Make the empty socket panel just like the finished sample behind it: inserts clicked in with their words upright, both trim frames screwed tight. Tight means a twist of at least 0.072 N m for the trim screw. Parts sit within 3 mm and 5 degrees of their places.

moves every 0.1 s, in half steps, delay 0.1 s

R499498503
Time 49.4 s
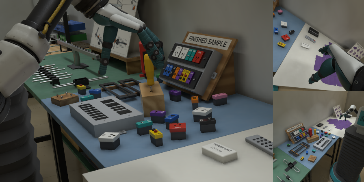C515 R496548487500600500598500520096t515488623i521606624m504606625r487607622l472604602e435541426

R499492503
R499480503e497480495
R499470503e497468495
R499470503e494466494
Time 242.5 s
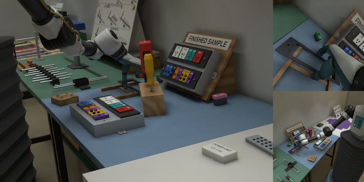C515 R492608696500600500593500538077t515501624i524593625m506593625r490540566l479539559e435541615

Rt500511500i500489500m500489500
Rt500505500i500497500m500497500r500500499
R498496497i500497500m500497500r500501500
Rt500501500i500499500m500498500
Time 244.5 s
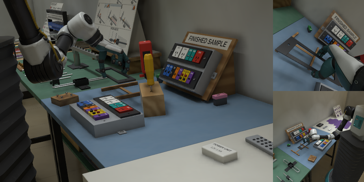C515 R469589663501600501592499539060t515509624i523584625m506584625r490542556l478542551e424562578

R444498368
R462498364
R475500358
R480500355500498500500
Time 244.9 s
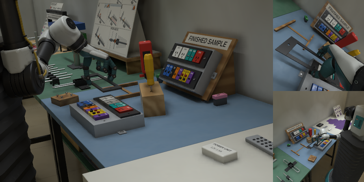C515 R461588635500600501592499539060t515509624i523584625m506584625r490542556l478542551e418563551

R481500357
R483512368
R483526384
R488536418
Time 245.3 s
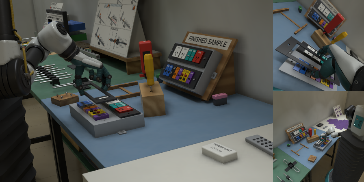C515 R458591608501600501592499540060t515509624i523584625m506584625r490542556l478542551e417552520

R492534456
R497524483497500499500
hold
hold
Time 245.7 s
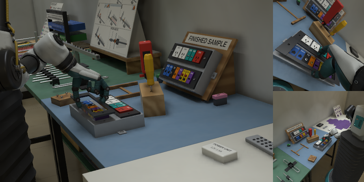C515 R457596602501600500592499539060t515509624i523584625m506584625r490542556l478542551e416548514

hold
hold
Rt500524497i500488499r500501500
R498498504
R497498507
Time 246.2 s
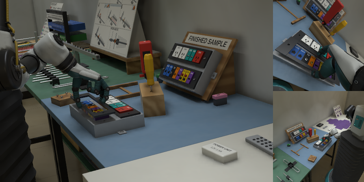C515 R457596602501600500592499539060t514509624i524584625m506585625r490543556l478542551e416548514

hold
hold
hold
R498500504499502498500
R496504505
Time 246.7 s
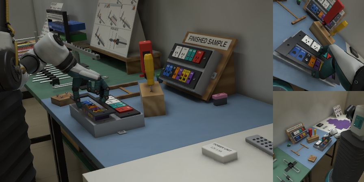C515 R457596602501600500592499539060t514509624i524584625m506585625r490543556l478542551e415549515

R496508505499502498500
R499510503
R499510503
R498508501
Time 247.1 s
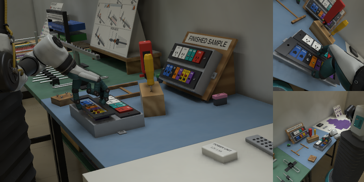C515 R457599603502600499592499538060t514509624i524584625m506585625r490543556l478542551e414550515

R498508501
R498510501t502524497
hold
hold
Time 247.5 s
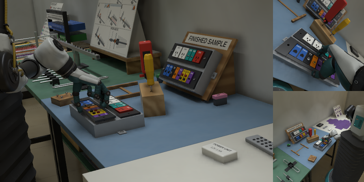C515 R457601603502600499592499538060t514509624i524584625m506585625r490543556l478542551e414550515

hold
Rt501512499i499494500m500494499
Rt499500500i500499500m500499500
Rt500498500i500502500m500502500
Rt500496500i500504500m500504500
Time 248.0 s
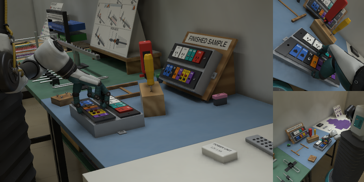C515 R457601603502600499592499538064t514507624i524585625m506586625r490543556l478542551e414550515

Ri500504500m500504500
Rr500499501l500500501
hold
Rl500499501
R499496503
R499488503
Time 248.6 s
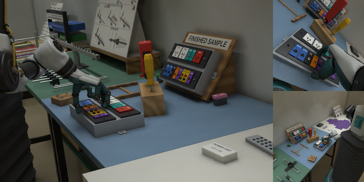C515 R457601603502600499592499538070t514504624i524589625m507589625r490542557l478541552e414550515

R498474501
R498460501501500502500t501500500r500500502l501500502
R498452501r500498506l501499503
R499448503499500503500
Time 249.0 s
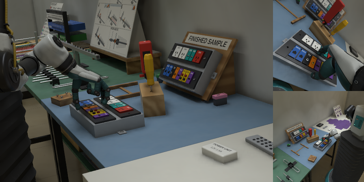C515 R457595603501600500592499538070t514504624i524589625m507590625r490542558l478540553e415549515

R497460502r500500504l501498503
R498478504r500500503l501498503
R497492502500500500500
Rr500500502l500500502
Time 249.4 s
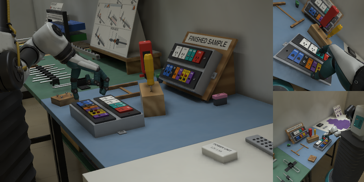C515 R457589603500600500592500538070t515504624i524589625m507590625r490541564l479538557e417549515

R498498501
Rr500500501
Rt500498500i498503500m499494499l500501501
Rt500493501i496508501m498478491
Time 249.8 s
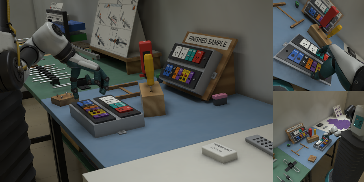C515 R457589603500600500592500538070t515504624i524589625m506589625r490541566l479538558e417549515

Rt500488500i493513500m499459469
Rt500487498i493512498m501463456
Rm502480462
hold
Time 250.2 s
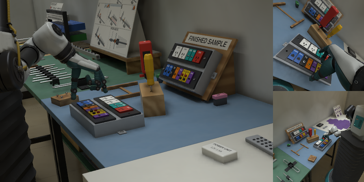C515 R457589603500600500592500538069t515491624i516604624m506545587r490540566l479539559e417549515

hold
Rm500500498
hold
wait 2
R494498509500494500500t501515502i500490502
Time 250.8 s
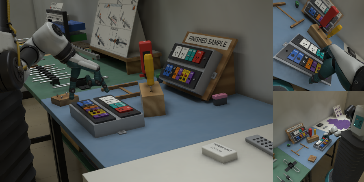C515 R457589603500600500592500538071t515488623i515606624m506543574r490540566l479539559e417549515

R490500518500488500500t501517499i500489502
R482502532500476500500t500515496i500487500
R475502543500464500500t500511489i500489493
R468504555500452500500t501511485i500489488
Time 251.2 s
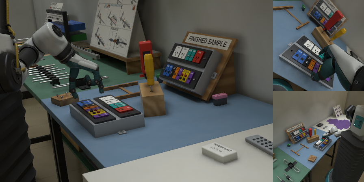C515 R454590607500600500587500549046t515506621i515591625m506543574r490540566l479539559e415550517

R465504561500446500500t501512488i501489484
R465504566500444500500t501513493i501490489
R463506567500442500500t501510497i502490494
R462506565501444502500t501512499i501491499
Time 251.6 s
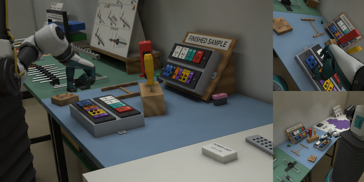C515 R447591620500600499559500581020t517523607i516574608m506543574r490540566l479539559e412555525

R462504565501444502500t500507500i501488500
R462504565500444500500t500504500i500495500
R462506565500442500500t501502500i501495500
R462506565501442502500t500499498i501494497m500500499r500500499
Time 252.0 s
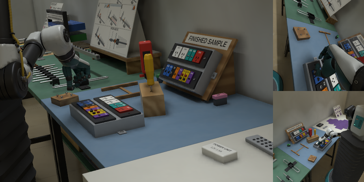C515 R439593633500600500523500597008t517531607i518565608m506543574r490540566l479539559e414559535

R464504564501444502500t500498500i500498500m499500500r500499500
R464504564501444502500t500500499i500497499r499500500
R464504564500442500500t501510496i502490496m500500498r500500498l500500498
R464506564500442500500t500503499i500497499m501500500r500501500l501500500
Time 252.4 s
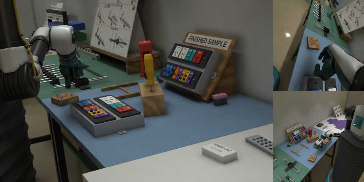C515 R432594646500600500483500598003t518533605i519558606m506543573r490540565l478539559e419563548

R462506565500444500500t500499502i499504502m500500501r500500501l500500501
R462504565501444502500
R461504563501444502500t500498501
R463504562500444500500t500499500
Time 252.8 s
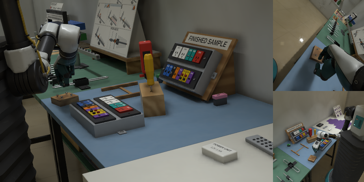C515 R425596659500600500446500584005t518532607i518562608m506543574r490540566l478539560e420564566

R463506562500444500500
R464508564500444500500
R466516560500446500500
R471528548500456500500
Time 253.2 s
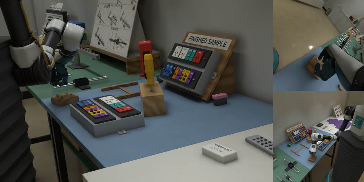C515 R419598671500600500420500561006t518532606i518562608m506543574r490540566l478539560e419562581

R477538535500466500500
R485534521501480502500
R492524510501490502500
hold
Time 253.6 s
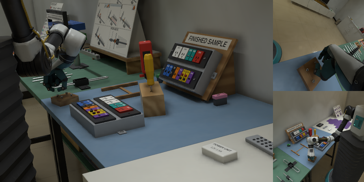C515 R415605678499600499409500542006t518532606i518562608m506543574r490540566l478539560e418557595

R499502498
hold
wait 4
R498496497
hold
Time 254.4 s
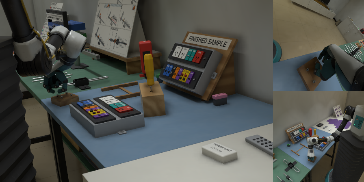C515 R415606678499600500409500542006t518532606i518562608m506543574r490540566l478539560e418557595

hold
hold
R499504498
R499510498501500497500
R499514498
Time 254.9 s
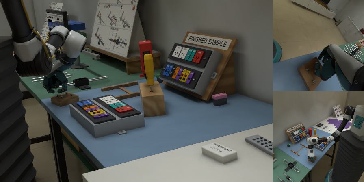C515 R415607677500600500409500542006t518532606i518562608m506543574r490540566l478539560e418557594

R497514499
R497508499
hold
hold
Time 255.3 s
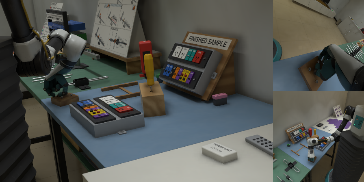C515 R415609677500600500409501542006t518532606i518562608m506543574r490540566l478539560e418557594

Rt500505500i501495500
hold
Ri501495500
Ri500495500
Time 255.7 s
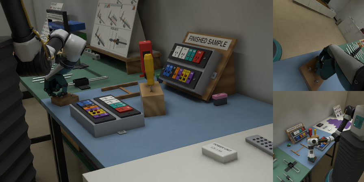C515 R415609677500600500409500542000t518536607i519558608m506543574r490540566l478539560e418557594

Rt500498499i500499499
Rm500500498r500500498l501500499
Rl501500498
Rt500501500i500498500
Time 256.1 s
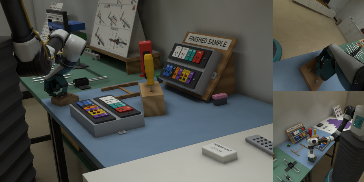C515 R415609677500600500409500542001t518534606i519557607m506543573r490540565l479539559e418557594

R499496498m500500499r500500499
R499490498
R499482498
R497476499t500502499
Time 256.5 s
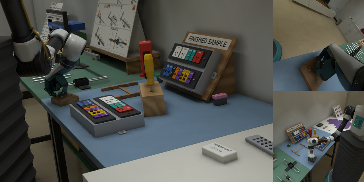C515 R415608677500600500409501542000t517534606i519556608m506543572r490540564l479539558e418557594

R499472498
R500466493500498500500
R509458483500494500500t500501500
R526450458500486500500
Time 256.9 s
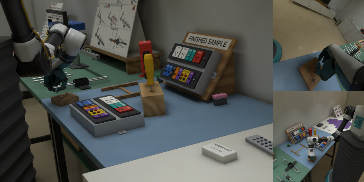C515 R416602676501600500408500540000t517535606i519556608m506543572r490540564l479539558e418558593

R543448432500476500500
R557466405500466500500
R568484391498462501500
R571496385498460501500
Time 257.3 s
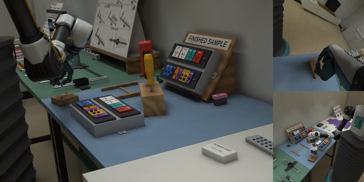C515 R427595659501600501402501521000t517535606i519556608m506543572r490540564l479539558e433559581

R571500385498460501500
R567508390498460501500
R560516403498464501500
R546524425498472501500
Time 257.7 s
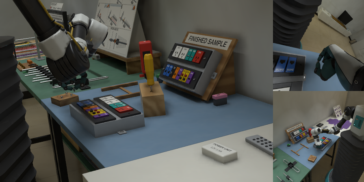C515 R440597637501600501400501494000t517535606i519556608m506543572r490540564l479539558e453554564

R529526452498482501500
R512518477
hold
hold
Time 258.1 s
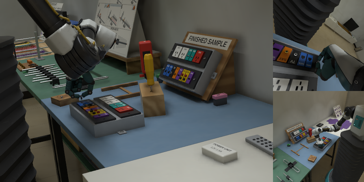C515 R444601630500600500401500486000t517535606i519556608m506543572r490540564l479539558e457552560

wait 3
R498498501
hold
hold
R497500502
R494504501
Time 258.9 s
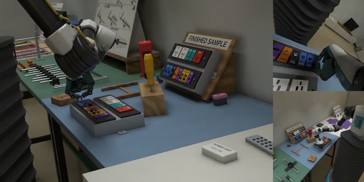C515 R444601631500600500401500486000t517535606i519556608m506543572r490540564l479539558e456552560

R494506501
R496506500
R498506501
R500506500
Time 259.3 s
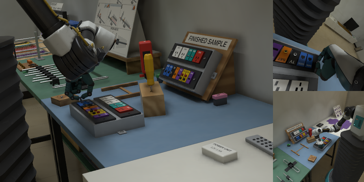C515 R444602631500600500401500486000t517535606i519556608m506543572r490540564l479539558e455553560

hold
hold
hold
R497500499
R498502501
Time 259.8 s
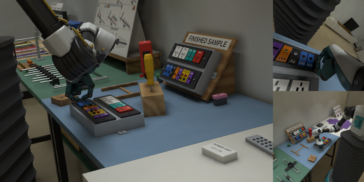C515 R444603631500600500401500486000t517535606i519556608m506543572r490540564l479539558e455553560

R498504501
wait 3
Rt500501500
Rt500501500
Rt500498500i500502500
Rt500495500i499505500
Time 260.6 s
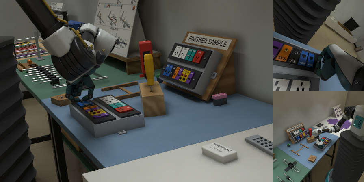C515 R444604631500600500401500486001t517533607i519556608m506543572r490540564l479539558e454553561

Rt500496500
Rt500499500i499504500
Rt500502500m500500501r500500501l500500501
hold
R498494501i500501500m500500501r500500501
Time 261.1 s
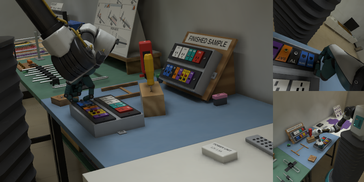C515 R444604631500600500401500486006t517531607i518561608m506543572r490540564l479539558e454553561

R498484501
R495472510500502500500m500500501
R489460525500508500500r500500501l500500501
R477462554500516500500
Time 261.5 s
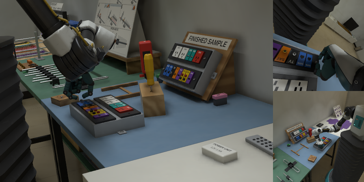C515 R444601632500600500401500487006t517532607i518562608m506543573r490540565l479539559e455553561

R462470588500528500500
R449480617500536500500m500500501
R444488632500540500500
R444496635502542499500
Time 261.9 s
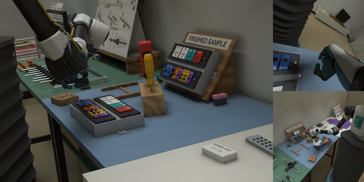C515 R435596654500600500401500511006t517532607i518562608m506543574r490540566l478539560e442557579

R444500632501542497500
R450514619501538497500
R458534598502532499500
R472548566502522499500
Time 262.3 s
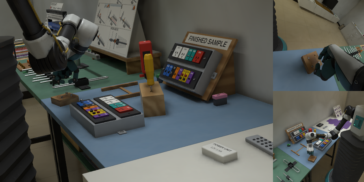C515 R425599678500600499407500536006t517532607i518562608m506543574r490540566l478539560e427555598

R486546534503512498500
R495530510503506498500
R497514499
hold
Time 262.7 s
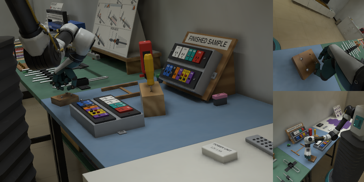C515 R423606683500600500409500542006t517532607i518562608m506543574r490540566l478539560e424554601

hold
hold
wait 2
R500496496
hold
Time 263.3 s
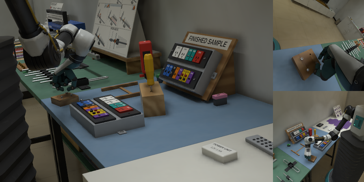C515 R423606683500600500409500542006t517532607i518562608m506543574r490540566l478539560e424554600

hold
hold
R497504499
R497510499
R497514499
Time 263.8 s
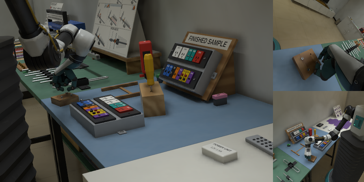C515 R423607683500600500409500542006t517532607i518562608m506543574r490540566l478539560e424554600

R497512499500500500500
R497506499
hold
hold
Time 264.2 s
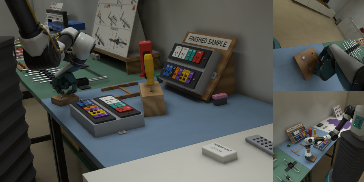C515 R423610683500600500409500542006t517532607i518562608m506543574r490540566l478539560e424554601

Rt500505499i500495500
hold
Rt500504500i500495500
Ri500495500
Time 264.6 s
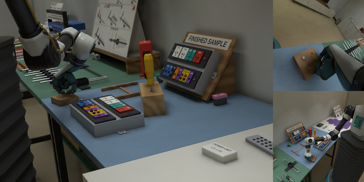C515 R423609683500600500409500542000t517536606i518558608m506543574r490540566l478539560e424554601

Rt500497500i500499500
Ri500500499m500501499r500500499l501500499
Rt500500499i500499499m500501498r500500498
R499498498l500500498
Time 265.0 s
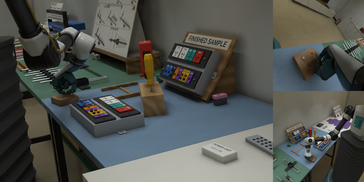C515 R423609683500600500409500542002t517534606i518557608m506543573r490540565l479539559e424554601

R499496498i500498500
R499490498m500500499
R499482498r500501499
R499474498
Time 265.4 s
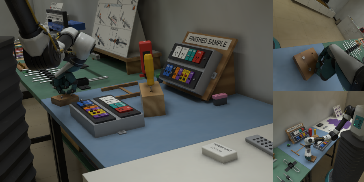C515 R423609683500600500409500542000t517535606i519556608m506544572r490540564l478539558e424554600

R497468499
R497448499
R497424499
R499408498
